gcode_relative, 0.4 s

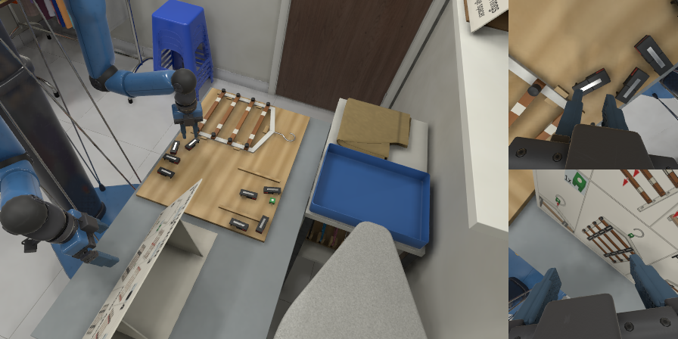R 365 -276 136, 33 29 -90, 75 -66 6, 94. L 349 209 68, 1 0 -100, -84 -55 -1, 29. Base. Camera 770 -510 920, -14 60 -78, 94 33 8

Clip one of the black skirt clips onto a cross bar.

T2 G91 G1 X-0.4 Y-79.4 Z-3.2 A0.3 B0.1 C26.2 S31.8
